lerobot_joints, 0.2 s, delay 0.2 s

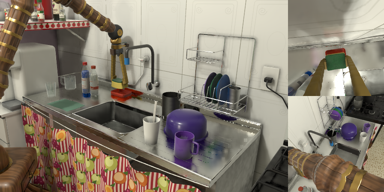R joints -40 23 99 1 53 -8, 662 543 247, 6 7 -100, 73 -68 0, 84. Camera 675 -1177 719, 8 94 -32, 100 -9 1
{"j1.pos": -40.0, "j2.pos": 23.1, "j3.pos": 98.6, "j4.pos": 0.7, "j5.pos": 53.1, "j6.pos": -7.6, "grip.pos": 60}

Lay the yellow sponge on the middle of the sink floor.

{"j1.pos": -40.0, "j2.pos": 23.1, "j3.pos": 98.5, "j4.pos": 0.7, "j5.pos": 53.3, "j6.pos": -7.6, "grip.pos": 59}
